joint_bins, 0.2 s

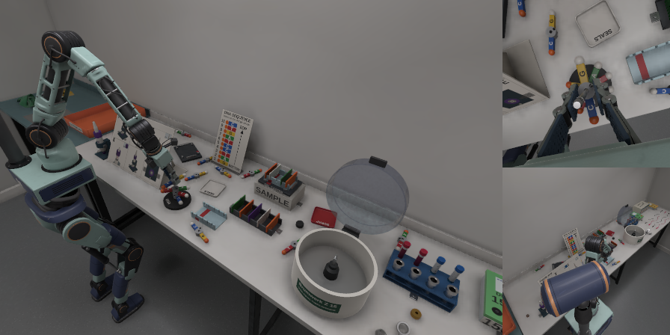R joints 50 25 -19 120 44 36 -99, 290 -380 954, 32 -1 -95, -5 -100 0, 28. Torso joints 388. Base. Camera -270 -1189 1687, 66 47 -58, 59 -81 2

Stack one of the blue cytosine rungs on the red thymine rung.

132 136 133 129 136 120 119 34 128 128 128 128
